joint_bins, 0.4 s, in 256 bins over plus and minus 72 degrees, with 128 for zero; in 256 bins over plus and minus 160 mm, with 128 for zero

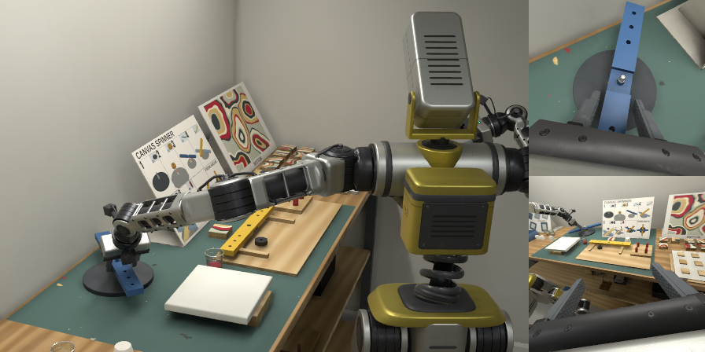R joints 46 38 -18 94 -67 87 -57, 465 -139 275, 0 94 -34, 99 4 11, 110. L joints 88 130 -112 76 -55 41 -49, 112 744 63, 52 24 -82, 41 -91 0, 54. Torso joints 388. Base. Camera -1421 424 877, 94 -2 -35, -2 -100 1

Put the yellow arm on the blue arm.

128 128 128 128 128 128 128 255 119 131 138 140 126 129 134 126 128 128 128 128
